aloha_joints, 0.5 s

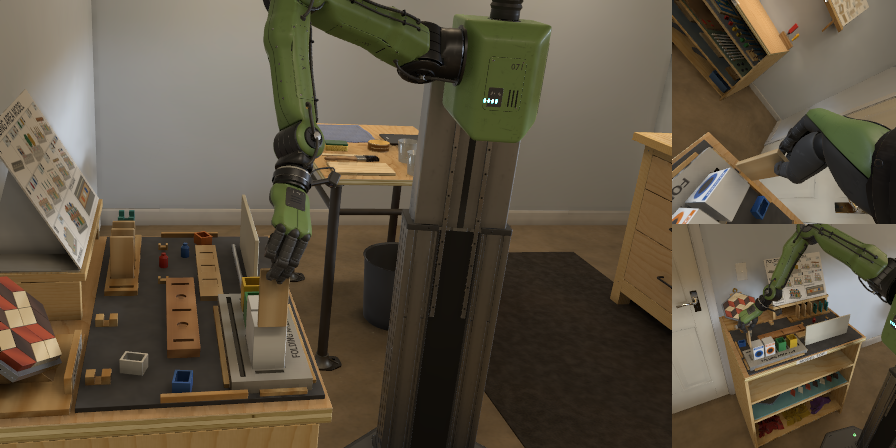R joints -51 128 102 -20 106, 535 -437 217, 13 -32 -94, 97 23 5, 4, tips 15 37 124, 21 56 126, 4 56 125, -10 40 66. Torso joints 844. Base. Camera 1621 -424 701, -94 7 -34, 4 100 8
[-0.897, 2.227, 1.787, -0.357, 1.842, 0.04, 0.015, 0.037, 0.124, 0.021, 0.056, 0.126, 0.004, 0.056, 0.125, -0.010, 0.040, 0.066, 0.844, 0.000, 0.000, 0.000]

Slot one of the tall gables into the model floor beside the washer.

[-0.913, 2.242, 1.778, -0.358, 1.858, 0.00, 0.016, 0.049, 0.120, 0.021, 0.050, 0.123, 0.004, 0.051, 0.123, -0.010, 0.040, 0.067, 0.786, 0.000, 0.000, 0.000]
